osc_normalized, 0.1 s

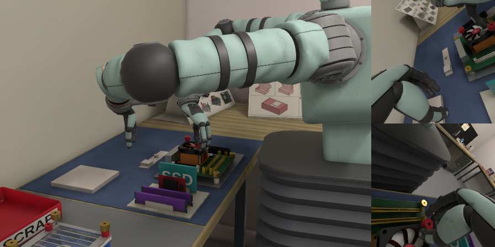R 347 -28 91, -1 0 -100, -64 77 1, 21, tips 13 22 104, 20 56 106, 5 56 105. L 496 100 130, 0 0 -100, -35 94 0, 28, tips 13 -19 105, 20 -60 106, 6 -59 105. Base. Camera 82 979 449, 28 -92 -27, -96 -29 0

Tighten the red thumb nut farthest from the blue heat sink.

[0.000, 0.000, 0.000, 0.000, 0.000, 0.000, 0.50, 0.000, 0.006, 0.003, 0.000, -0.019, 0.000, 0.000, -0.016, 0.000, 0.000, 0.000, 0.000, 0.000, 0.000, 0.000, 0.31, 0.000, 0.000, 0.000, 0.000, 0.000, 0.000, 0.000, 0.000, 0.000, 0.000, 0.000, 0.000]
